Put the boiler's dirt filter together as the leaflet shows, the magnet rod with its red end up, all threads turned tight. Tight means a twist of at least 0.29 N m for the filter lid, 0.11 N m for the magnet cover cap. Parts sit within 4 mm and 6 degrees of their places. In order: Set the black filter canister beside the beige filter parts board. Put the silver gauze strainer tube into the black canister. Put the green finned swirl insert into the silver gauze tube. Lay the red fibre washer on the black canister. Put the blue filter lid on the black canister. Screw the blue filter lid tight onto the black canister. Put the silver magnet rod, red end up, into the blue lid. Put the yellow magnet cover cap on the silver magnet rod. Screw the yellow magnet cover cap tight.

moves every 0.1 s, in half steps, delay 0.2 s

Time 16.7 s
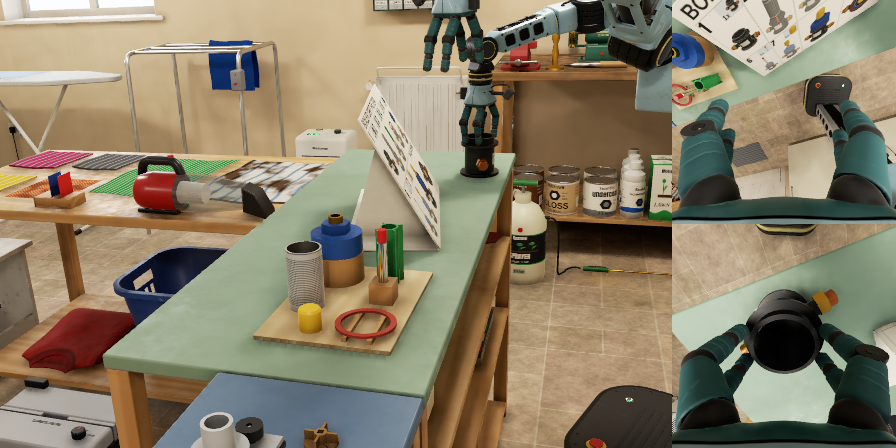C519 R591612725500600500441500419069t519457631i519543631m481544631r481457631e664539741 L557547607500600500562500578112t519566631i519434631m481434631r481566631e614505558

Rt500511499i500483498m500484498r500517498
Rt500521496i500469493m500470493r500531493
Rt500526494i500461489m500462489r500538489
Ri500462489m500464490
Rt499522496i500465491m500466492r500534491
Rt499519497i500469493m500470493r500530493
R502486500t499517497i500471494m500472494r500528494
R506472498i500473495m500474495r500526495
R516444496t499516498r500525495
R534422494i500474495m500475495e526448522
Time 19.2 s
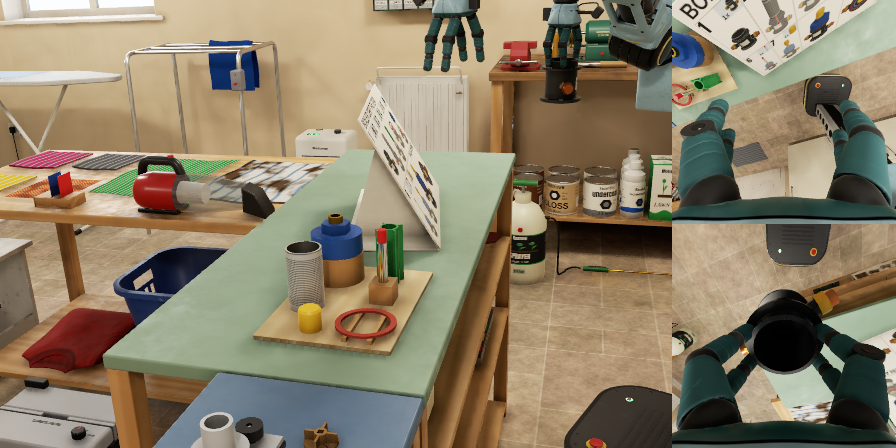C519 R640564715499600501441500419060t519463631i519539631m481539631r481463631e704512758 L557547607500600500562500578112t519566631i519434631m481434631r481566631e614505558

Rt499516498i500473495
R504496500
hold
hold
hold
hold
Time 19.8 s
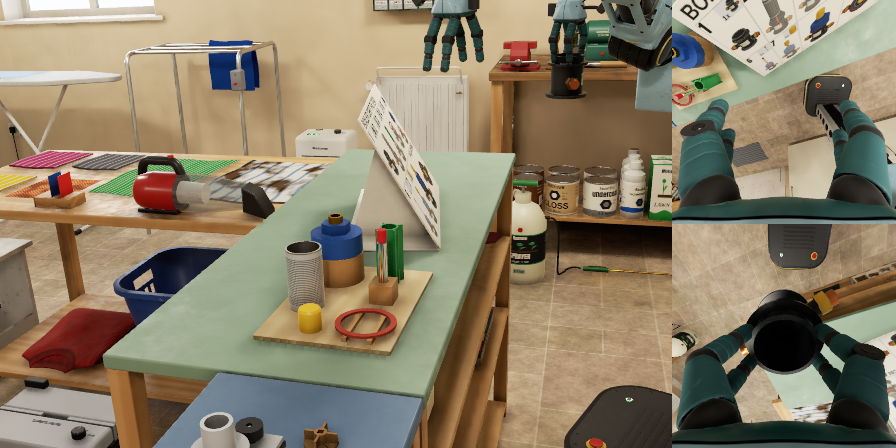C519 R643562715500600501441500419060t519463631i519539631m481539631r481463631e705511758 L557547607500600500562500578112t519566631i519434631m481434631r481566631e614505557

R504496500
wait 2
R504496498 B500502501
B500507503
B499514506
B498522510
R498496492500500500500 B497530513
B497537516
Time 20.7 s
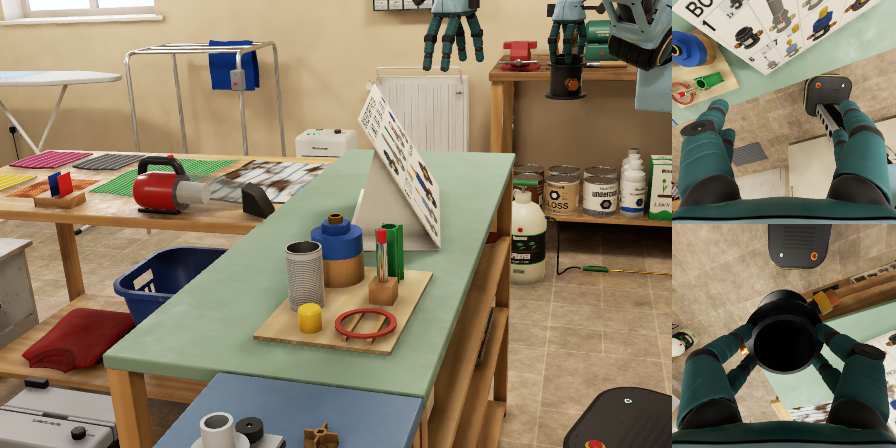C519 R641562713500600500442500419060t519463631i519539631m481539631r481463631e703511756 L556547605500600500562500579112t519566631i519434631m481434631r481566631e613505554

B496543518
B496548521
B495553523
B495557525
R502494496 B494560526
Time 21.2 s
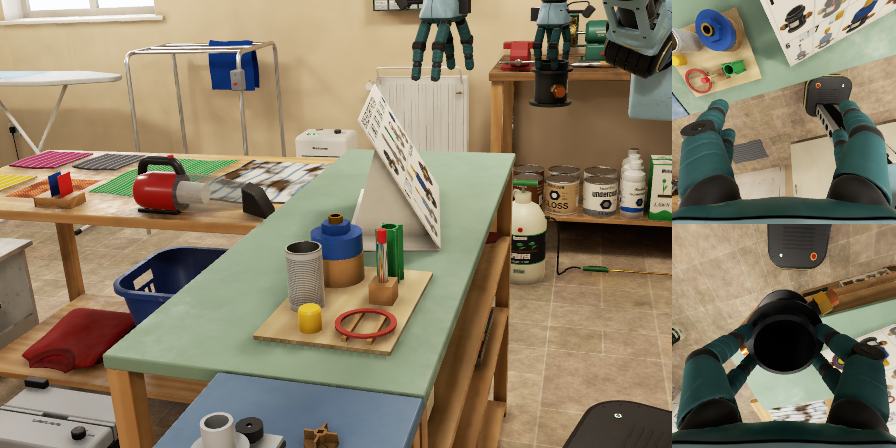C519 R625563691500600500447500415060t519463631i519539631m481539631r481463631e684511739 L547547578500600500557500582112t519566631i519434631m481434631r481566631e607505532

B494562527
B494563527
B494563527
B494562527
B495561527
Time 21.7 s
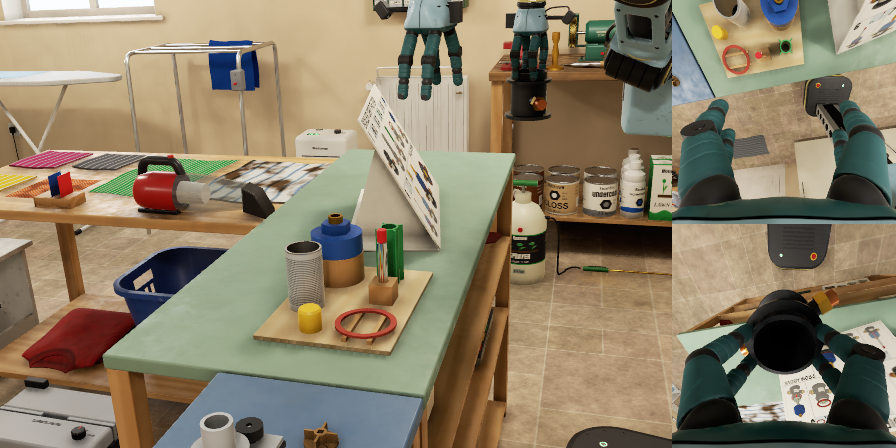C519 R603562657500600500455500411060t519463631i519539631m481539631r481463631e658511710 L537547536500600500548500588112t519566631i519434631m481434631r481566631e601505497

B495558526
B495554524
B495550522
B496545519
B497539516
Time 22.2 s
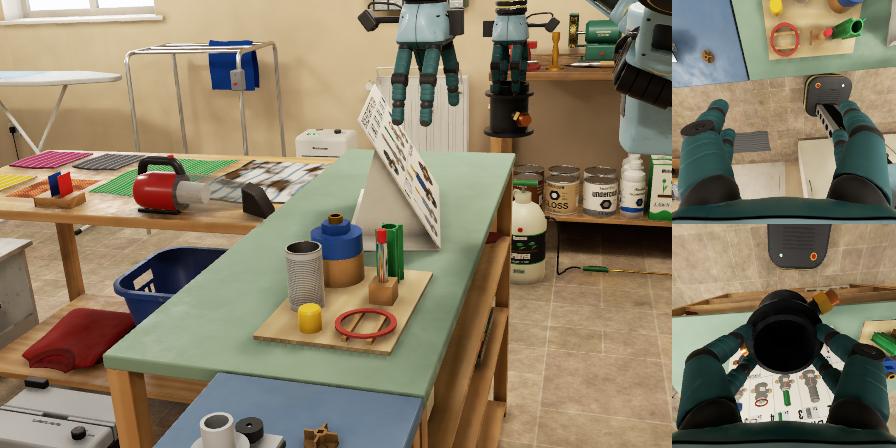C519 R585562620500600500464500407060t519463631i519539631m481539631r481463631e635511679 L530547494501600500540500592112t519566631i519434631m481434631r481566631e599505461

B498532514
B498525511
B498517508
B499509504
B500504502
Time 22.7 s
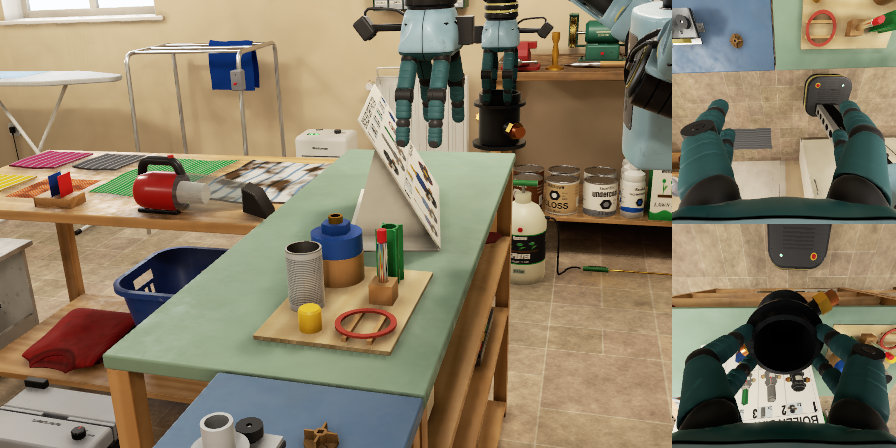C519 R576562597500600500470500405060t519463631i519539631m481539631r481463631e622511659 L529547468500600500534500594112t519566631i519434631m481434631r481566631e599505439

B502506503
B504514506
B506522509
B508529512
Rt500517498i500472494m500473495r500527494 B509536516
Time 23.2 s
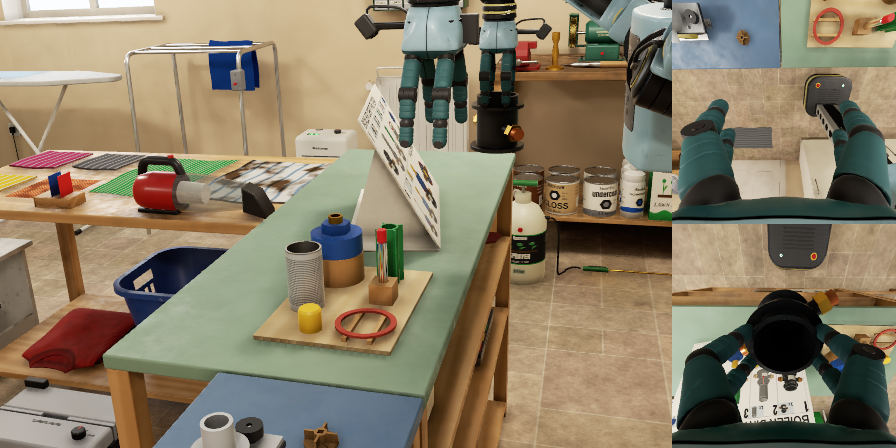C519 R574562594500600500471499404060t519462631i519539631m481539631r481463631e617511654 L529546463500600500533500595112t519566631i519434631m481434631r481566631e598505434

B511543519
B512549521
B513553523
B514557524
B515560526
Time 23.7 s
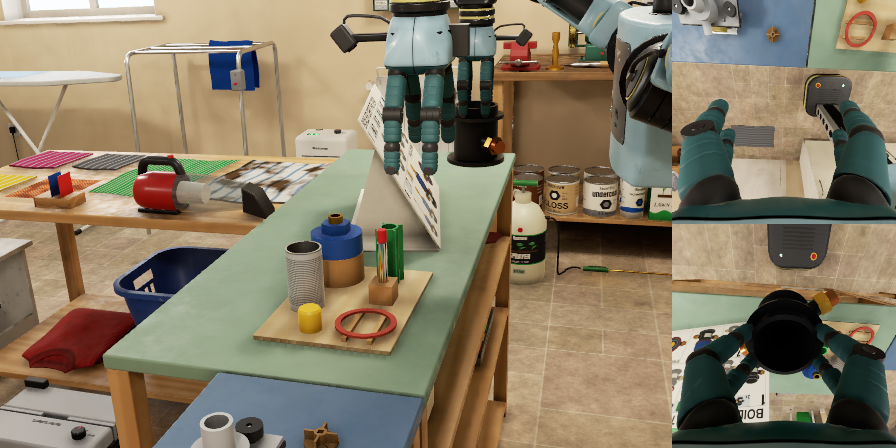C519 R559562570500600500477500403060t519463631i519539631m481538631r481463631e599511634 L522547437500600500527500596112t519566631i519434631m481434631r481566631e594505413

B515562527
B515563527
B515563527
B515562527
B515561526
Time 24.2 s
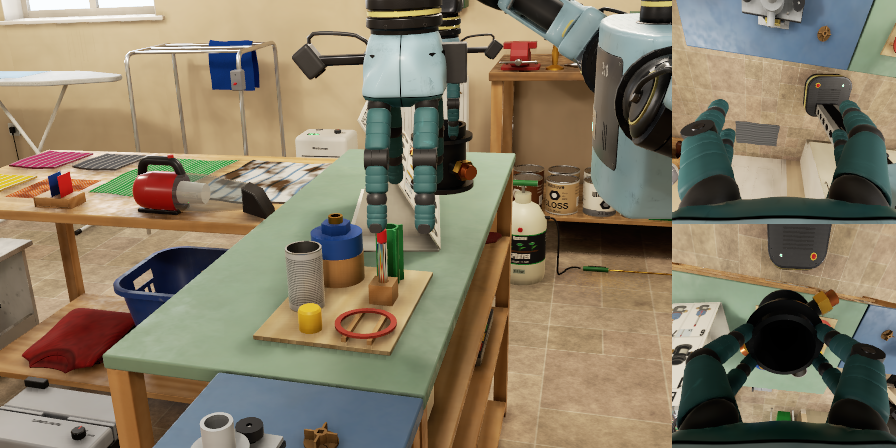C519 R539562533500600500487500401060t519463631i519539631m481538631r481463631e573511601 L515547397500600500517500599112t519566631i519434631m481434631r481566631e589505381

B514558525
B513553523
B512548521
B511543519
B509537516
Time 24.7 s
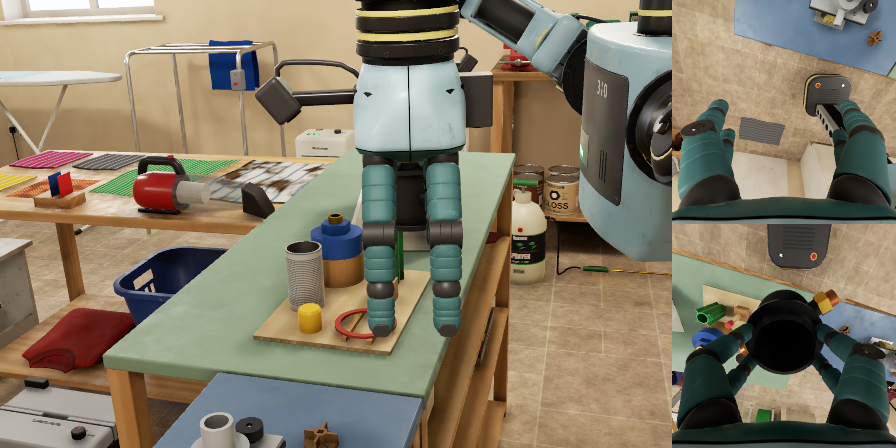C519 R523562494500600500496500400060t519463631i519539631m481538631r481463631e551511566 L512548357501600500508499600112t519566631i519434631m481434631r481566631e587505348

B507529513
B506522510
B504514506
B502507503
Ri501473494m501474495r501526494
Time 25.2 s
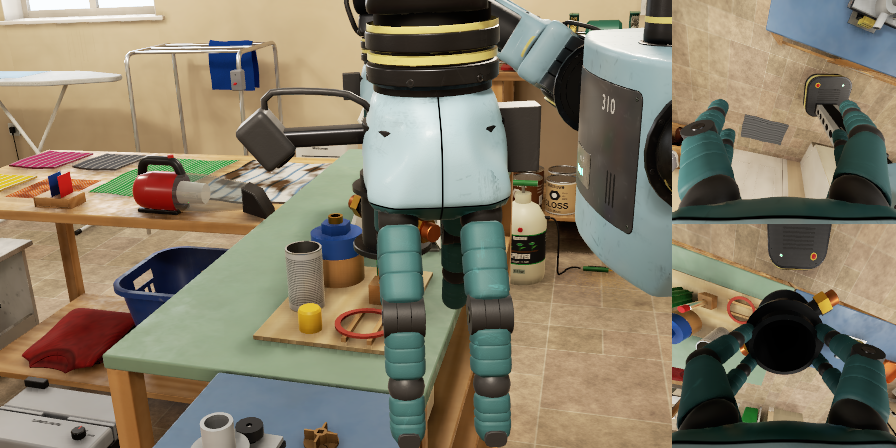C519 R516562471500600500502500400060t519463631i519539631m481538631r481463631e539511545 L513547334500600501502499600112t519566631i519434631m481434631r481566631e588505329

hold
hold
hold
hold
hold
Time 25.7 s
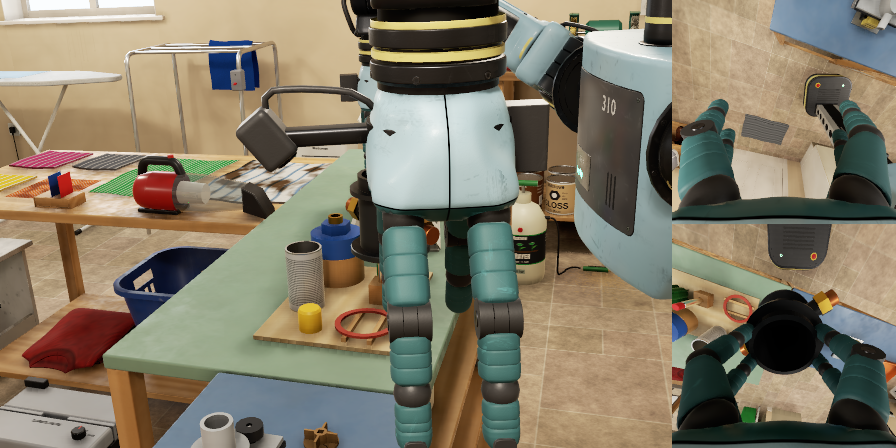C519 R515562470500600500502500400060t519463631i519539631m481539631r481463631e538511543 L513547332500600500502500600112t519566631i519434631m481434631r481566631e588505328

hold
hold
E496499
E479497
E451494
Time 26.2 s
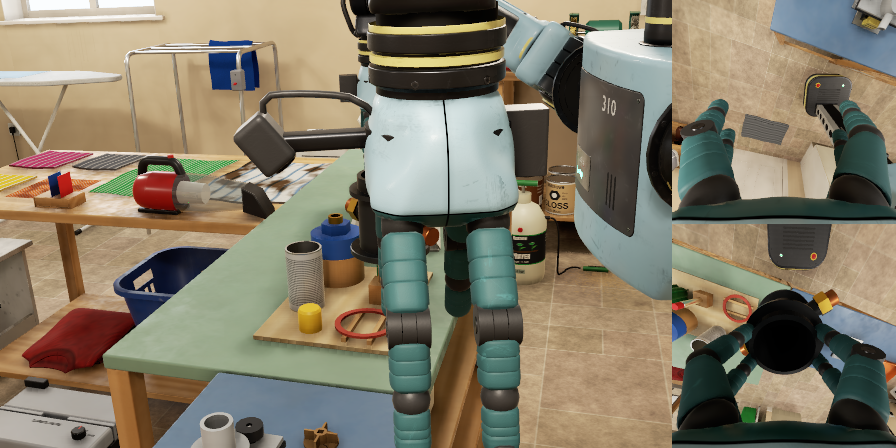C519 R515562470500600500502500400060t519463631i519539631m481539631r481463631e538511543 L513547332500600500502500600112t519566631i519434631m481434631r481566631e588505327

E419490
E388485
E364482
E348480
E343479
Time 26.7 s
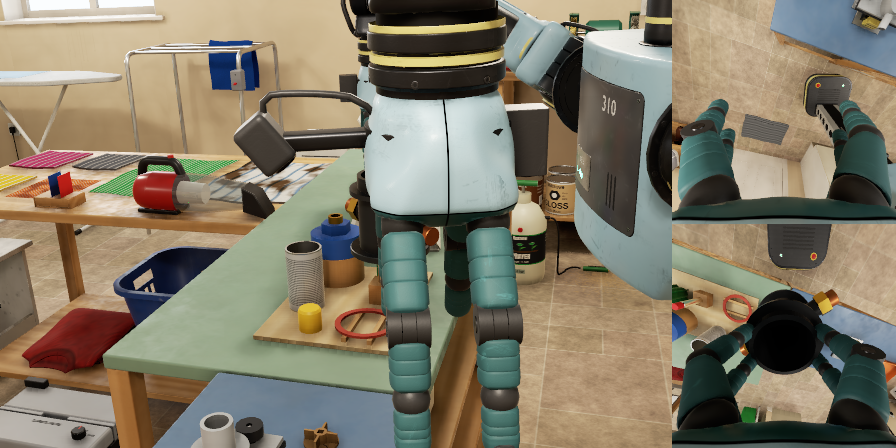C519 R515562470500600500502500400060t519463631i519539631m481539631r481463631e538511543 L513547332500600500502500600112t519566631i519434631m481434631r481566631e588505327

E347480
E362482
E386485
E418489
Ri501473494m501474495r501526494 E452494
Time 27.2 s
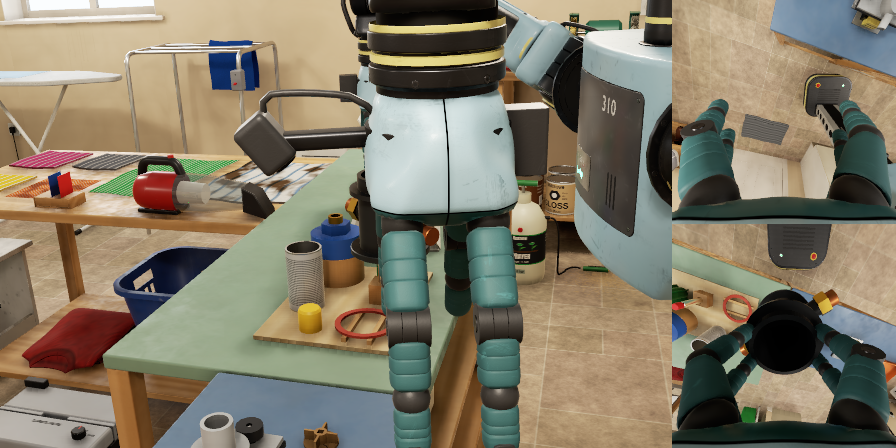C519 R515562470500600500502500400060t519463631i519539631m481539631r481463631e538511543 L513547332500600500502500600112t519566631i519434631m481434631r481566631e588505327

Ri501473494m501474495r501526494
Ri501473494m501474495r501526494
Ri501473494m501474495r501526494
Ri501473494m501474495r501526494
Ri501473494m501474495r501526494
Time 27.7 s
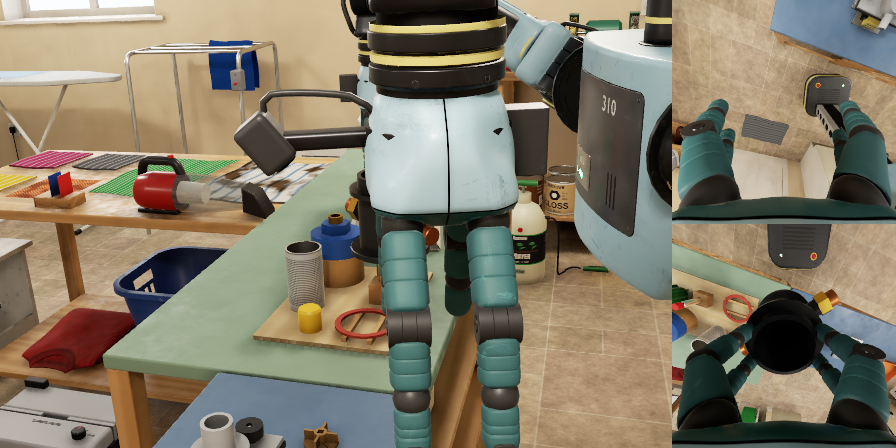C519 R515562470500600500502500400060t519463631i519539631m481539631r481463631e538511543 L513547332500600500502500600112t519566631i519434631m481434631r481566631e588505327

Ri501473494m501474495r501526494
R500496503i501473494m501474495r501526494
R488500511500496500500i501473494m501474495r501526494
R472508523500492500500i501473494m501474495r501526494
R446518541500484500500i501473494m501474495r501526494
R422526557500478500500i501473494m501474495r501526494
R404534570500472500500i501473494m501474495r501526494e498538521
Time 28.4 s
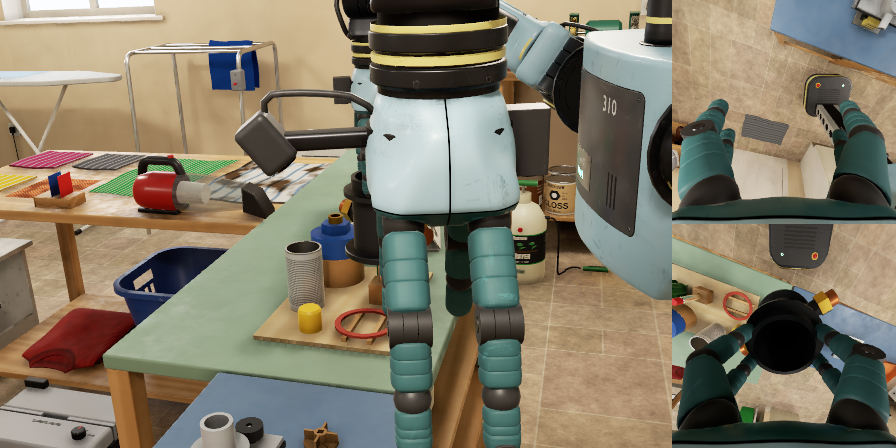C519 R512563471500600500505500400060t519463631i519539631m481539631r481463631e538512543 L513547332500600500502500600112t519566631i519434631m481434631r481566631e588505327

R393538578500468503500i501473494m501474495r501526494e498536518
R390540581500468503500i502473494m502474495r502526494e494534511
R388540582500468503500i502473494m502474495r502526494e488534505
R388540582501468501500t499516497i502473494m502474495r502526494e483530496
R388540582503466503500i502473494m502474495r502526494e479528489
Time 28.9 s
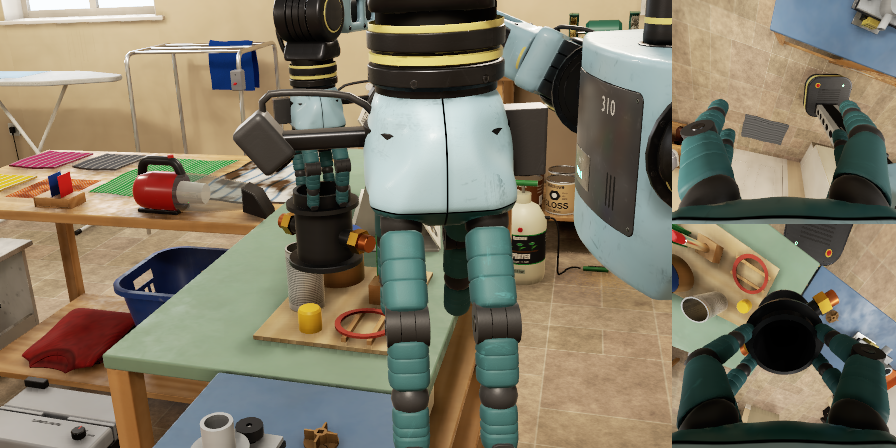C519 R492571485501600499525499403060t519463631i519539631m481539631r481463631e537520547 L512547332500600500502500600112t519566631i519434631m481434631r481566631e588505327

R387540581503466503500i502473494m502474495r502526494e474528480
R388540579501468504500i502473494m502474495r502526494e472526475
R394546577501468504500i502473494m502474495r502526494
R400556572501470504500i502473494m502474495r502526494
R413576562501474504500i502473494m502474495r502526494
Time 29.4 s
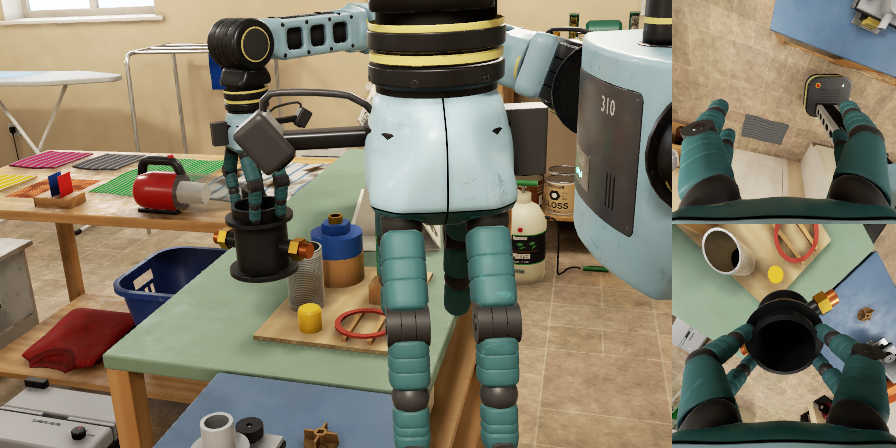C519 R469580501501600499546499411060t519463631i519539631m481539631r481463631e533526545 L512547332500600500502500600112t519566631i519434631m481434631r481566631e588505327

R428592552501480504500i502473494m502474495r502526494
R444606543501484504500i502473494m502474495r502526494
R457604533503486503500i502473494m502474495r502526494
R472586523i502473494m502474495r502526494e480542466
R485560511501494501500i502473494m502474495r502526494e487528474
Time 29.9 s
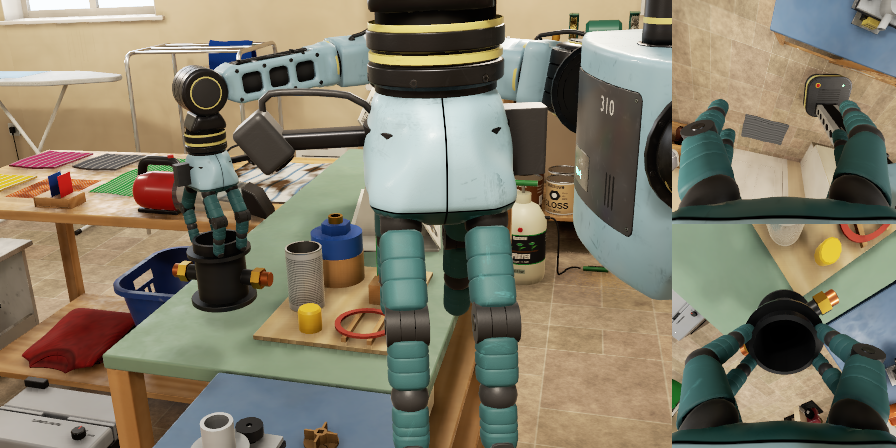C519 R452598513501600499560499420060t519463631i519539631m481539631r481463631e526535537 L512547332500600500502500600112t519566631i519434631m481434631r481566631e588505327

R496530504i502473494m502474495r502526494
Ri502473494m502474495r502526494
Ri502473494m502474495r502526494
R503496500i502473494m502474495r502526494
Ri502473494m502474495r502526494
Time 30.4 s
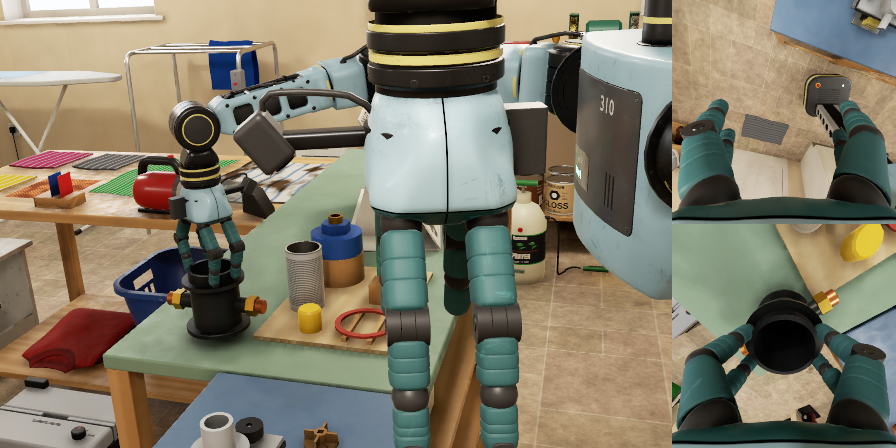C519 R449609515501600500563499422060t519463631i519539631m481539631r481463631e523541533 L513547332500600500502500600112t519566631i519434631m481434631r481566631e588505327

Ri502473494m502474495r502526494
R501498499i502473494m502474495r502526494
R503502497i502473494m502474495r502526494
R502508496i502473494m502474495r502526494
R502512496i502473494m502474495r502526494
R501514499i502473494m502474495r502526494
R503510500t499516498i502474495m502475496r502525495
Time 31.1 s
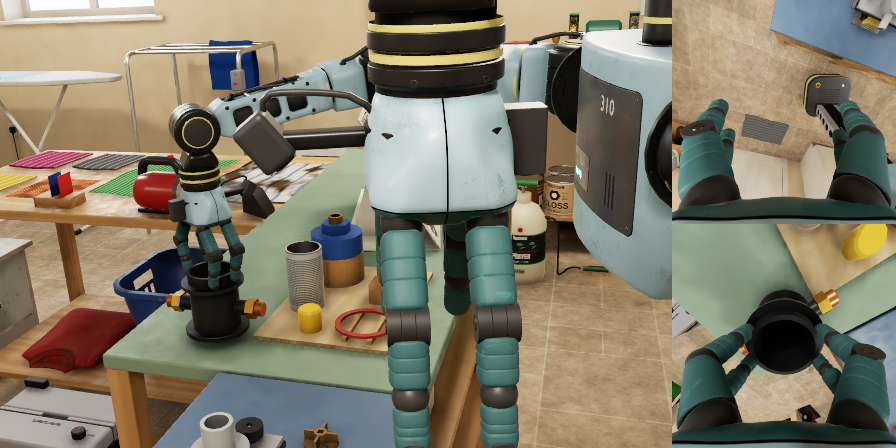C519 R449610515501600500563500422060t519463631i519539631m481539631r481463631e523542533 L513547332500600500502500600112t519566631i519434631m481434631r481566631e588505327

R504508502t500508500i501487499m501488499r501512499
Rt500499500i500501500m500501500r500499500
Rt500498500i500502500m500502500r500498500
Rt500496500i500504500m500504500r500496500
Rt500493500i500507500m500507500r500493500
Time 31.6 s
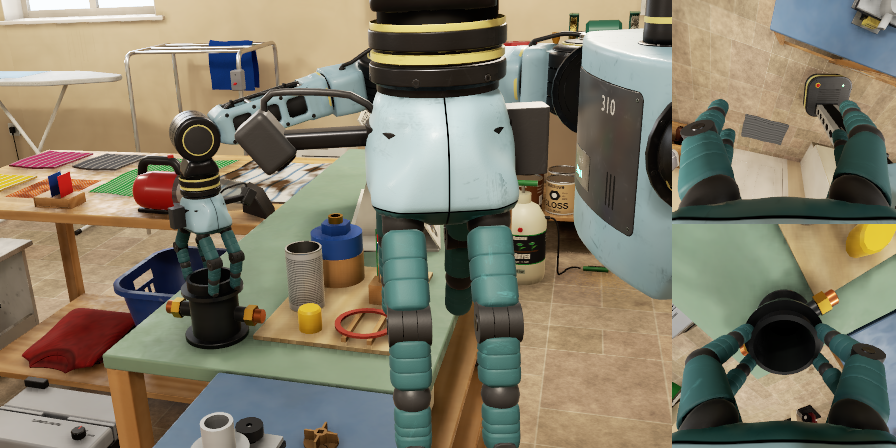C519 R449612514500600500563500422061t519461631i519539631m481539631r481461631e522543532 L513547332500600500502500600112t519566631i519434631m481434631r481566631e588505327

Rt500492500i500507500m500507500r500493500
Rt500496500i500503500m500504500
Rm500501500r500498500
R503498500
Rr500501500
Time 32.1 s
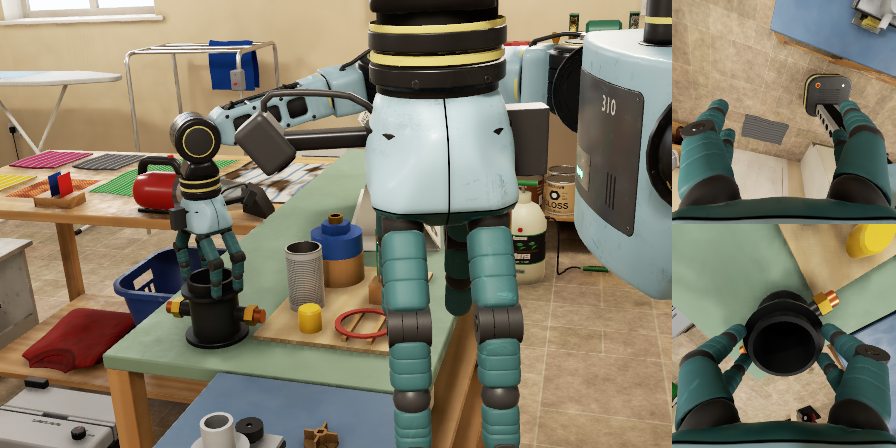C519 R449613514500600500563500422077t519453631i519546631m481547631r481453631e522543532 L513547332500600500502500600112t519566631i519434631m481434631r481566631e588505327

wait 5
R503498500
hold
hold
R501482501
R504464502t500506500i500495500m500495500r500505500
R510436505499498501500
R524420511499496501500i500495500r500505500
R551428527500488500500t500503500i500497500m500497500r500504500e535458560
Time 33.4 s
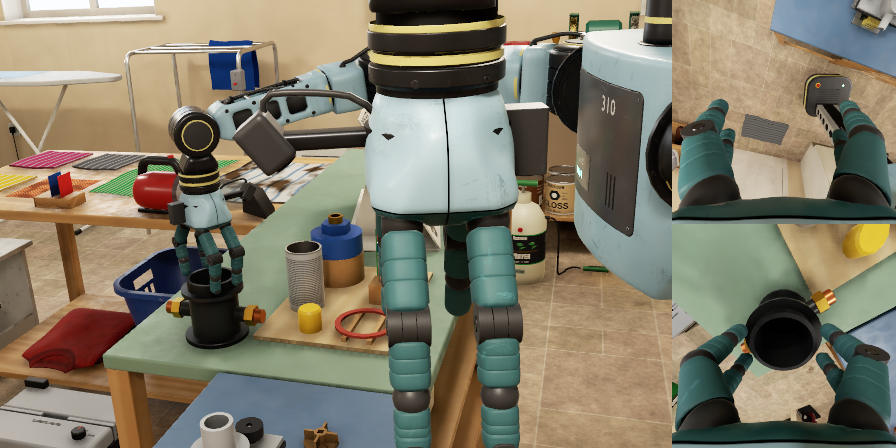C519 R449609514500600500563500422071t519456631i519544631m481545631r481456631e522543532 L513547332500600500502500600112t519566631i519434631m481434631r481566631e588505327

R580448544500482500500t500509500i500487499m500487499r500513499e559462586
R608474556500476500500t500503500i500496500m500496500r500504500
R624490566499472499500t500499500i500501500m500501500r500499500
R630500569500472497500m500505500
R626504564499472496500r500496500
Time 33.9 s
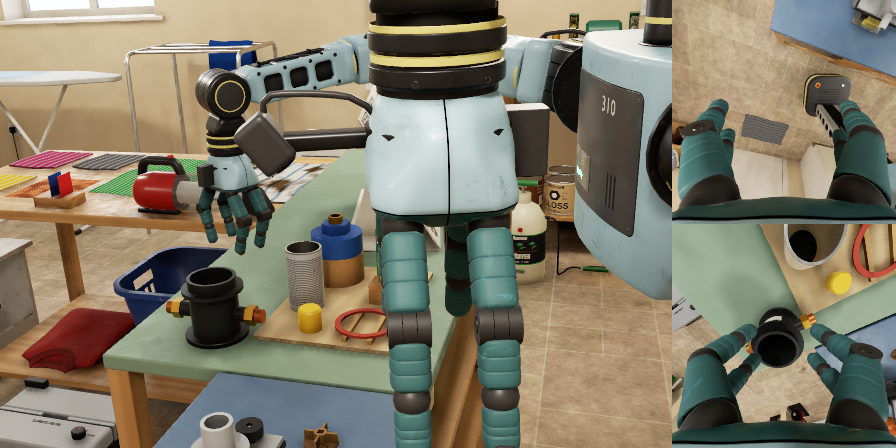C519 R462598521499600500570501429055t519464631i519535631m481536631r481465631e532535546 L513547332500600500502500600112t519566631i519434631m481434631r481566631e588505327

R602504550500478497500
R576502536500482497500
R546502521
hold
hold
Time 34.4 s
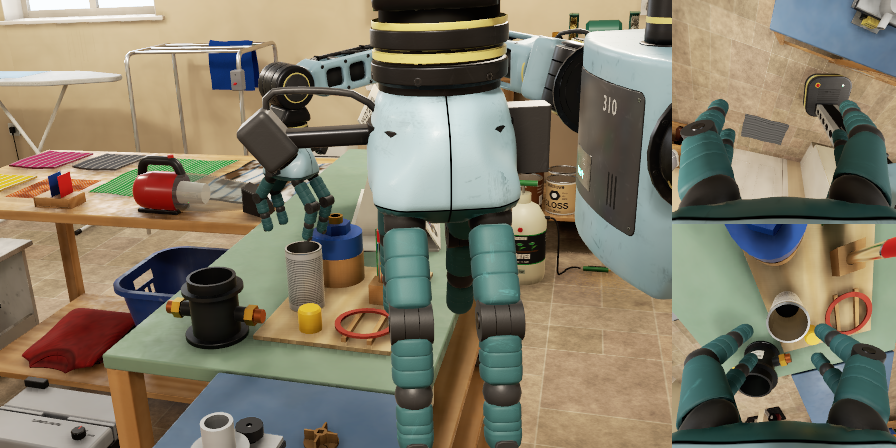C519 R482598531499600500581501441063t519461631i519540631m481540631r481461631e551537563 L513547332500600500502500600112t519566631i519434631m481434631r481566631e588505327

hold
hold
hold
R504510502
R504522502
R506540503
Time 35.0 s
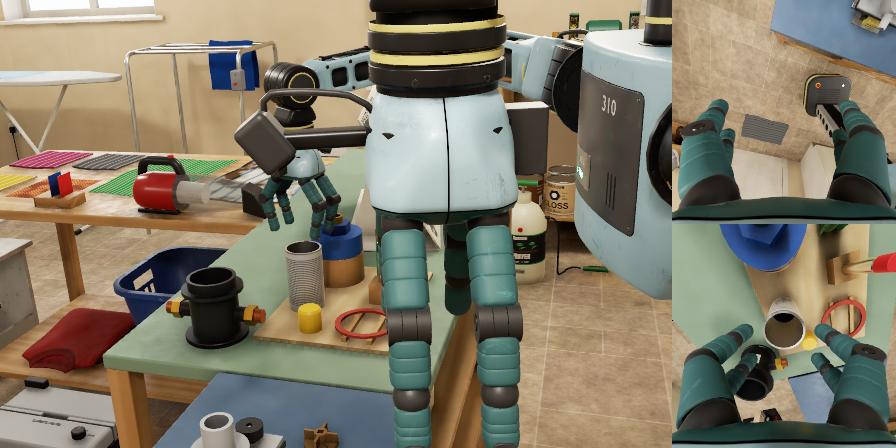C519 R484599532500600500582500442063t519461631i519540631m481540631r481461631e553537564 L513547332500600500502500600112t519566631i519434631m481434631r481566631e588505327

R504550502t500501500i500499500m500499500r500501500e496508498
R503546503t500505500i500493500m500493500r500507500e496506498
R503534500i500495500m500495500r500505500e494500497
R503518500t500508500i500492500m500492500r500508500e496504498
R503508500i500493499m500493499r500507499e500504500
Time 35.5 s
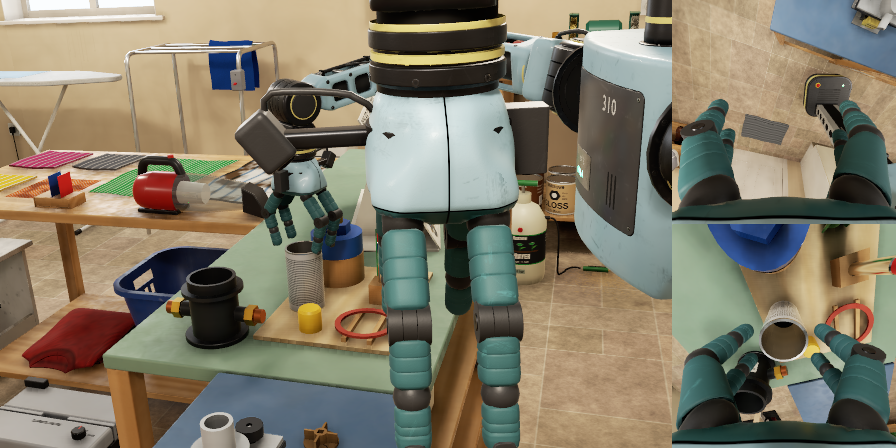C519 R484606533500600500582500442060t519462631i519539631m481539631r481462631e553538564 L513547332500600500502500600112t519566631i519434631m481434631r481566631e588505327

Ri500496500m500496500r500504500e500502500
Rt500505500i500495500m500495500r500501500
Ri500494499m500494499r500506499
Rt500508498i500486497m500486497r500515497
Rt500512497i500480495m500480495r500522495
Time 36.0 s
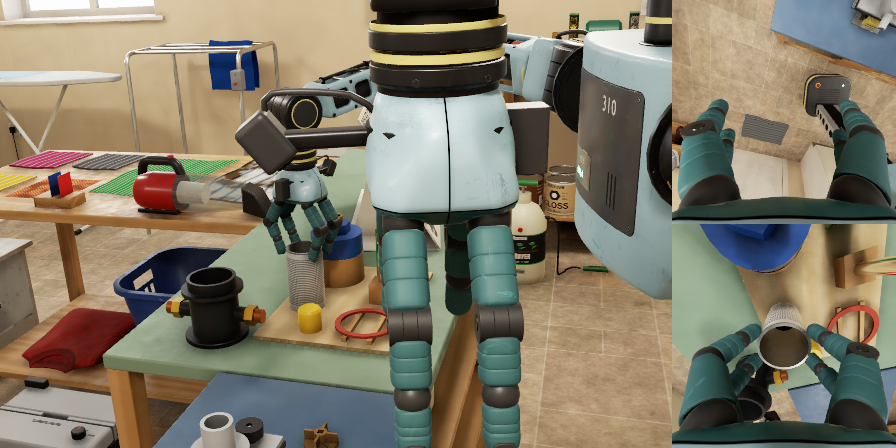C519 R484608533500600500582500442045t519470631i519531631m481532631r481468631e553539564 L513547332500600500502500600112t519566631i519434631m481434631r481566631e588505327

R501496501
R501484499
R499468499m500481495
R489442494
R474420486
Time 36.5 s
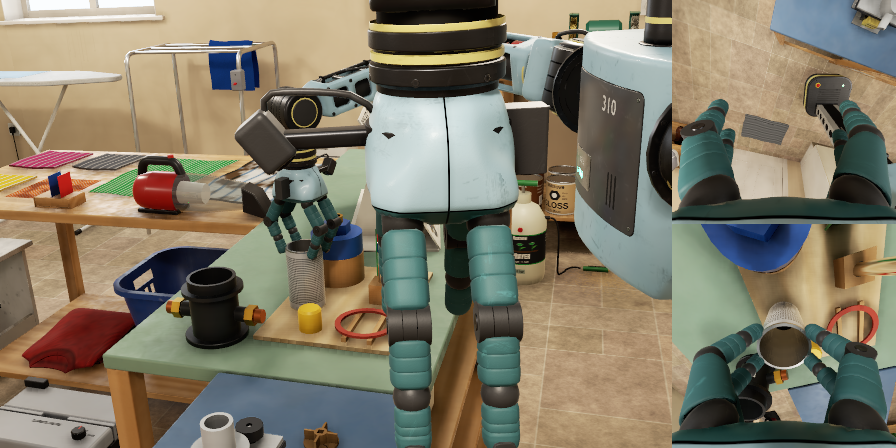C519 R484607533500600500582500442041t519472630i519529631m481530631r481470631e553539564 L513547332500600500502500600112t519566631i519434631m481434631r481566631e588505327

R450404472500498500500
R426400460
R405408449500496500500e411462429
R392422441500496500500e402464410
R386444436499494501500e402472395
